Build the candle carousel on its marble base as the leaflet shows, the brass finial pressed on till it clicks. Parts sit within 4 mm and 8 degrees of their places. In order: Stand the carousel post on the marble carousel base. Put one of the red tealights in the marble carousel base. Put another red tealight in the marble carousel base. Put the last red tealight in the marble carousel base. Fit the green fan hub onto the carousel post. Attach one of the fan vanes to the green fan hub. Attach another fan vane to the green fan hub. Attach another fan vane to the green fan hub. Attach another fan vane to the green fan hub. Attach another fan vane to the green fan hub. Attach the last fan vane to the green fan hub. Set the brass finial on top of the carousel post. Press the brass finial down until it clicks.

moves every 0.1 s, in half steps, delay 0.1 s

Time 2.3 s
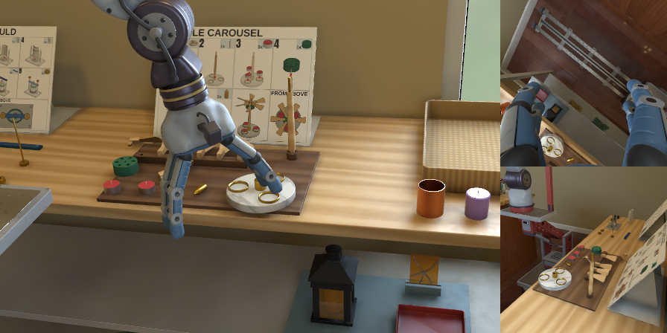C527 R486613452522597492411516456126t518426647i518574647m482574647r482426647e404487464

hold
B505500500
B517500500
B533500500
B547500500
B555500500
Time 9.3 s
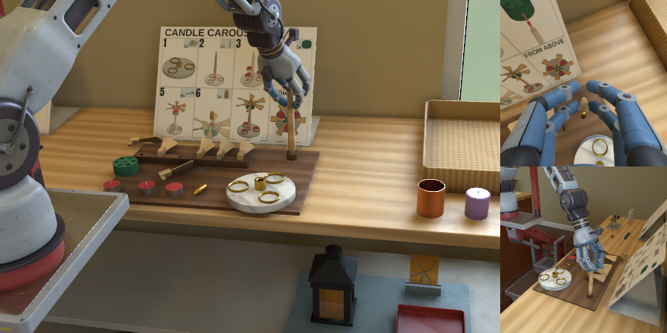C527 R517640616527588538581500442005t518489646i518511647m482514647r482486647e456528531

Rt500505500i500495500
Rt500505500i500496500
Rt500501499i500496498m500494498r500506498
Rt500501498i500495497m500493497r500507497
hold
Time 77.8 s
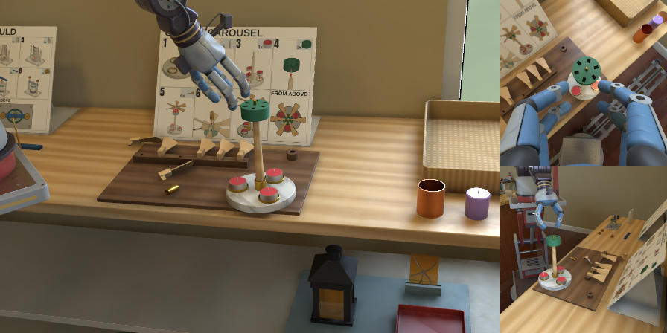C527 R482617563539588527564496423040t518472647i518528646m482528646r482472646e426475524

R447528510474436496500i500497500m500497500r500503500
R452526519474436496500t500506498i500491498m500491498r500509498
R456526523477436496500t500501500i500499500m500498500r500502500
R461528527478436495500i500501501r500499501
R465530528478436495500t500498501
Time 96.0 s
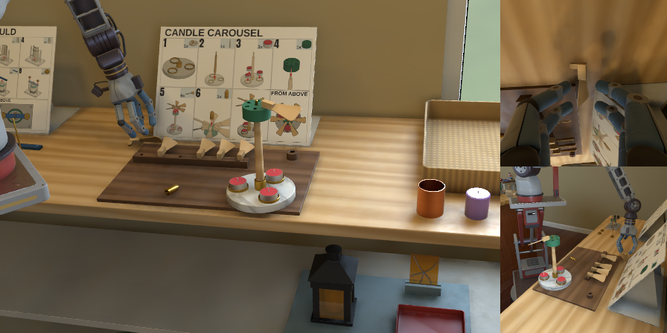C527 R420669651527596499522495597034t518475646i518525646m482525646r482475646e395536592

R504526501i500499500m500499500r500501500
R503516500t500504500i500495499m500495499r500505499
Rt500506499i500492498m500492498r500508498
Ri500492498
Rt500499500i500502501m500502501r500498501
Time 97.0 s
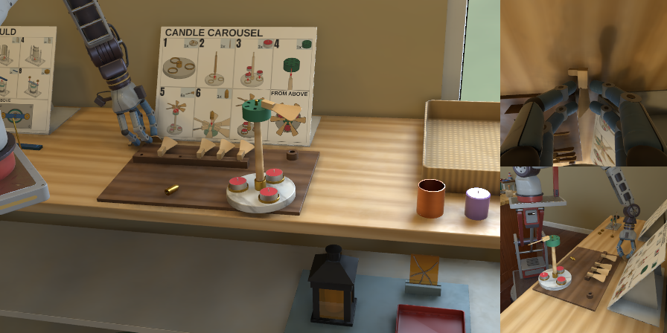C527 R421675651527596499522495597016t518483647i518516647m482516647r482484647e396540594

Rt500505500i500495500m500495500r500505500
Rt500499500i500499500m500495500r500505500
Rt500499500m500495500r500505500
Rm500494500r500506500
Rm500495500r500506500
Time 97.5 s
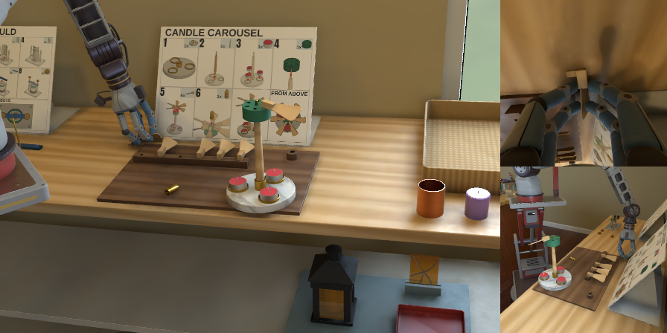C527 R421675651527596499522495597013t518485647i518514647m482509647r482490647e396540594

Rt500504499i500494498m500495498r500505498
Rt500507497i500489496m500492495r500509495
hold
hold
hold
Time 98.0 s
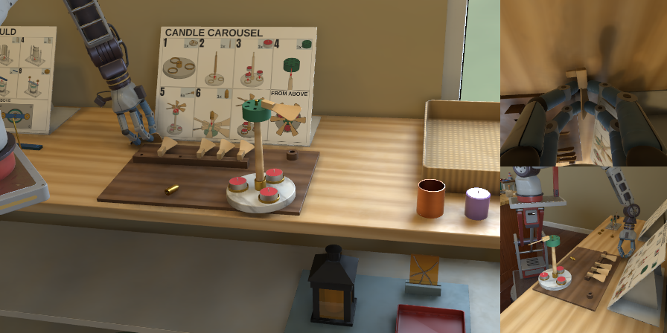C527 R421675651527596499522495597010t518487646i518513647m482507646r482492647e396540594

R500484500
R500464500m500493497
R501448498
R504444495502502501500
R518438482509514508500
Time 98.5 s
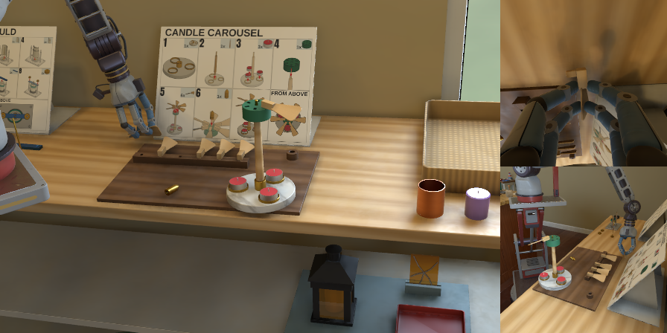C527 R421669650527596499522495598010t518487646i518513647m482507646r482492647e396535592

R534434466518526516500
R549426452527538523500
R555422445535544524500
R559418437540542518500
R560420433541534511500
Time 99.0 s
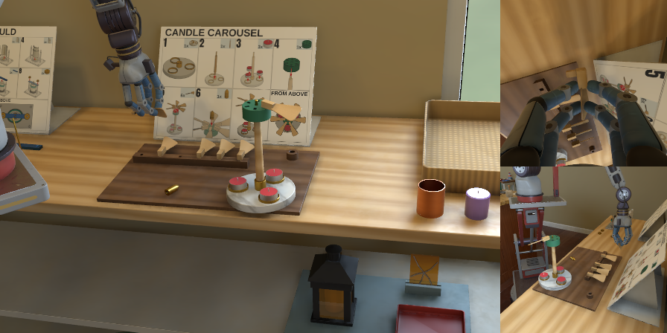C527 R431649640514598516550479584010t518487646i518513647m482507646r482492647e408507576

R557420427543524502500
R555424423543520492500
R546428421543528489500
R543434421542540491500
R538440422537548487500
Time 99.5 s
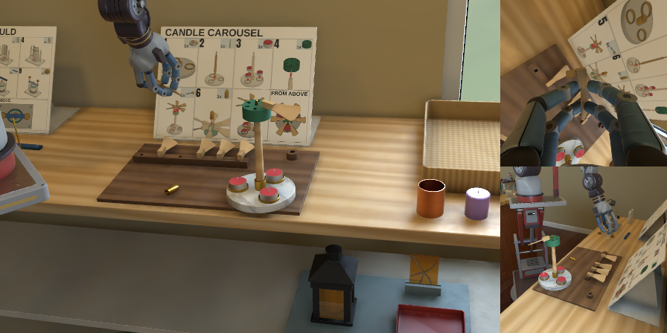C527 R445628621523585548568450555010t518487646i518512647m482507646r482492647e414488556

R536446421534554482500
R537452416529556472500
R540460410523554464500
R544470411514552459500
R548480412506552453500
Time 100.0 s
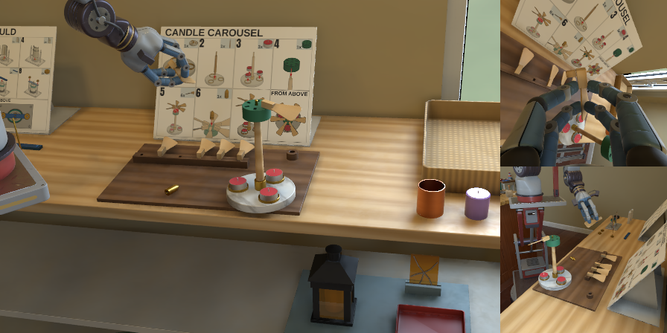C527 R457614599563561548567426505010t518487646i518512647m482507646r482492647e409484553

R552492418499550449500
R553500419492548448500
R558508423488546450500
R558514426486548449500i500490496m500494498
R561520426486550451500
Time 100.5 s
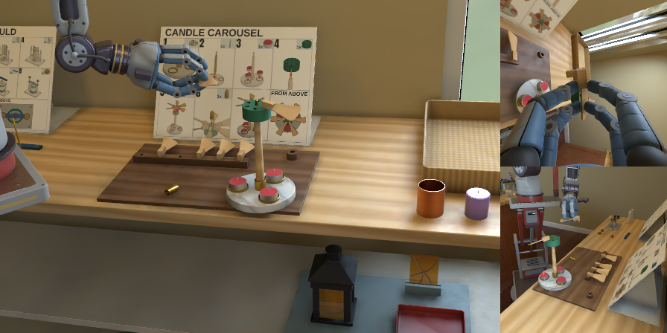C527 R471611578594530516532406488010t518487646i518512647m482507646r482492647e412498568

R562522427486548454500
R561522434490542462500
R560524446493534471500
R550520463499520483500
R537518481500508494500
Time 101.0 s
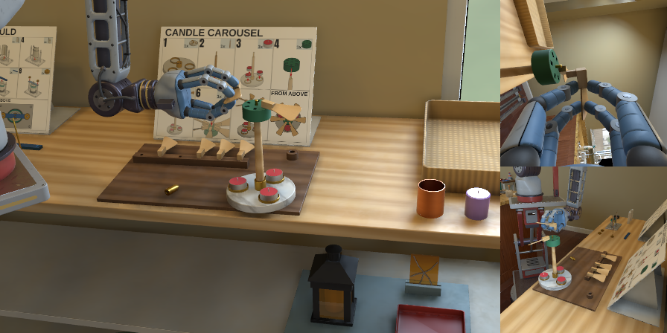C527 R487615559597494477492401493010t518487646i518513647m482507646r482492646e428524577

R518510494
R508506499
R503502500
hold
hold
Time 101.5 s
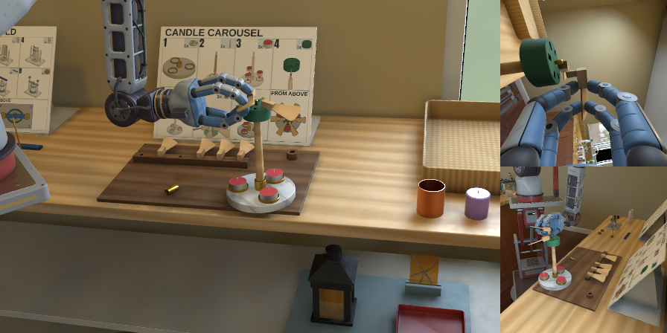C527 R492617556596491473489401493010t518487646i518513647m482507646r482492646e434528576

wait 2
R500502500
R503506497
R504510495
R504510495i500489495
R504510498
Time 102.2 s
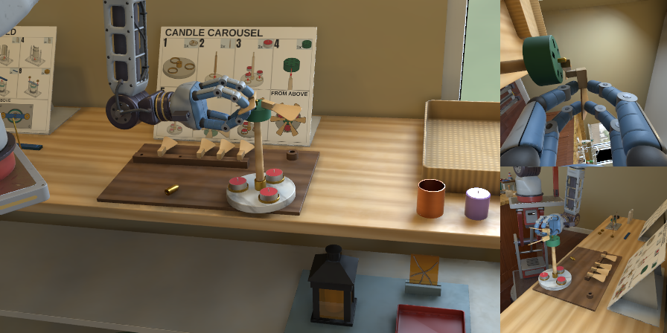C527 R493619556596492473489401493010t518487646i518512647m482507646r482492646e435530576

R504508498
R501506498
R498504499
R500504500
R500504500
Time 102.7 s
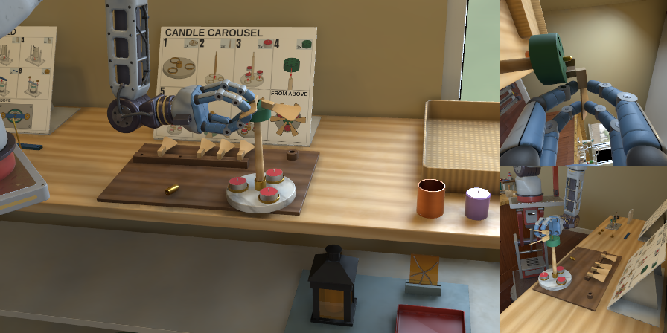C527 R493621555596491473489401493010t518486646i518512647m482507646r482492647e436532576

R500504500
R500504500
R500506500
R500508500
R500510500
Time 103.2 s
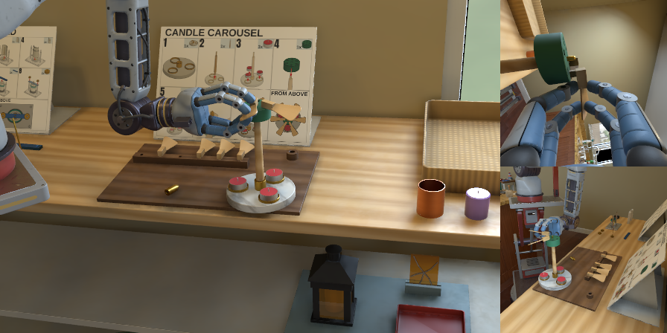C527 R493622555596492473489401493010t518486646i518512647m482507646r482492647e436533576

R500510500
R500508500
R500506500
R500504500
hold
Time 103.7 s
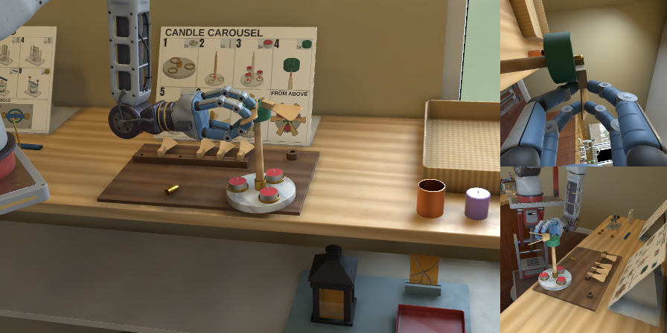C527 R493624555596491473489401493010t518487646i518512647m482507646r482492647e436535577

R500502500
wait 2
Rt500504499i500491496m500495498r500506497
Rt500501500i500496499m500498500r500502499
Rt500499500i500501500m500501500r500499500
hold
